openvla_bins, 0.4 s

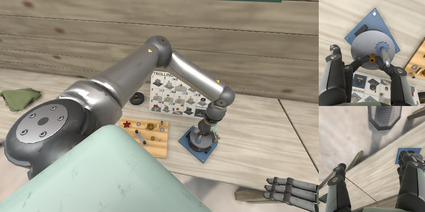R 373 273 325, 0 63 78, -75 -51 41, 126, tips 0 -75 145, 23 74 147, 0 74 147, -23 74 147. L 242 160 694, 4 61 79, -100 6 1, 9, tips 0 15 145, 23 -83 144, 0 -12 146, -23 -78 145. Base. Head 41 51. Camera 1606, 0 -63 -78

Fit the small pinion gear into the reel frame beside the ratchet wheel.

128 128 128 128 128 128 255 128 128 128 128 128 128 128 128 128 128 128 128 128 132 133 128 128 128 0 128 128 128 128 128 128 128 128 128 128 128 128 128 128 128 128 128
